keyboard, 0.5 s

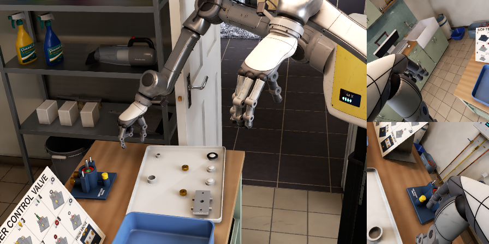R -232 943 1514, -1 100 0, -86 -1 -51, 36, tips 13 15 134, 17 87 135, 7 47 80, -11 44 72. L 122 470 866, 0 100 0, 70 0 71, 104, tips 9 10 133, 25 -112 135, 7 -113 135, -11 -113 131. Base. Camera 1096, -3 50 87, 100 5 0

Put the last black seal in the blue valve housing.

R> d66 w21 q2
